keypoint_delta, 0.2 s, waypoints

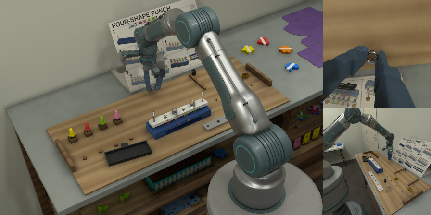R -87 1119 1453, 0 100 1, -99 0 -12, 19. Base. Camera 1174, -2 65 76, 100 4 0

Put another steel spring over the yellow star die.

R541479452481500490520500509 B500500500
